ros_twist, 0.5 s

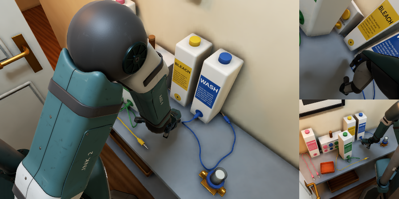R 415 251 51, 4 -10 -99, 74 67 -4, 23, tips 17 21 106, 17 73 108, 7 43 74. Base. Camera 234 -94 760, 16 58 -80, 96 -27 -1

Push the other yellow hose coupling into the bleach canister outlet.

twist: {linear: {x: -0.021, y: -0.004, z: -0.002}, angular: {x: 0.19, y: 0.07, z: -0.27}}
gripper: {position: 0.023}
thumb: {thumb_x: 0.000, thumb_y: 0.000, thumb_z: 0.000}
index: {index_x: 0.000, index_y: 0.000, index_z: 0.000}
middle: {middle_x: 0.000, middle_y: 0.000, middle_z: 0.000}
cmd_vel: {linear: {x: 0.000, y: 0.000}, angular: {z: 0.000}}
